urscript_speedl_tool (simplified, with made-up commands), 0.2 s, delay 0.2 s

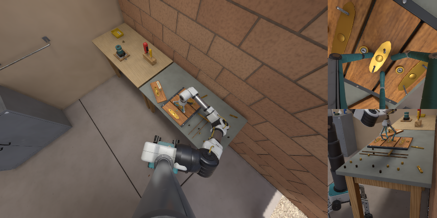R 182 1105 452, 3 100 6, -74 6 -67, 55, tips 0 -36 190, 28 16 172, -28 16 172. Base. Camera 1123, 0 93 36, 100 0 0

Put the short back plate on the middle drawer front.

speedl(in_tool([0.000, -0.007, -0.108, 0.00, 0.00, 0.00]), a=5)
rq_move(159)
set_thumb([0.000, 0.000, 0.000])
set_index([0.000, 0.000, 0.000])
set_middle([0.003, -0.004, -0.005])
set_base([0.000, 0.000, 0.00])
